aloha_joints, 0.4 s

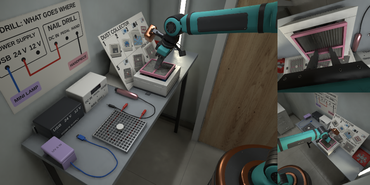R joints 25 1 105 4 56 -12, 668 -274 112, 31 -8 -95, 26 96 0, 35. Camera 564 585 621, 18 -76 -63, -97 -23 -1
[0.442, 0.015, 1.835, 0.066, 0.971, -0.204, 0.32]

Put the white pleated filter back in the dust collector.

[0.440, 0.017, 1.850, 0.066, 0.954, -0.203, 0.00]
